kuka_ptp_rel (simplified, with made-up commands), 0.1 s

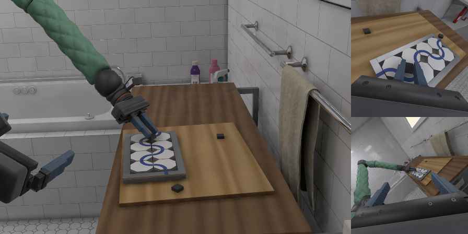R joints 46 24 -14 125 -83 70 12, 629 -49 1151, 8 99 -10, 91 -11 -41, 110. L joints -2 128 -32 123 -121 -14 44, 629 561 906, 72 -36 -60, -45 -89 0, 21. Torso joints 512. Base. Camera 970 -573 1404, -21 91 -36, 98 21 -4

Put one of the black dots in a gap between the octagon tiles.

L: PTP_REL {A1 -0.45, A2 0.38, A3 0.15, A4 -0.07, A5 -0.20, A6 -0.54, A7 0.14}
L: GRIP(10.9)
